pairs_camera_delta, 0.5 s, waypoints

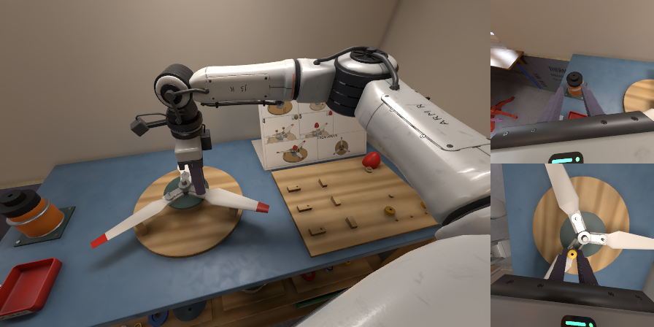R -119 57 516, 0 74 67, -20 -66 73, 24. L -490 71 320, -43 9 90, 82 -38 43, 43. Base. Head -28 42. Camera 493, 0 -74 -67

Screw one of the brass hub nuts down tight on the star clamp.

R: position x=-1 y=+0 z=+0 rotation rx=+0.0 ry=+45.8 rz=+41.2 grip=-24 | L: position x=+0 y=+0 z=+0 | base forward=+0 left=+0 turn_left=+0.0
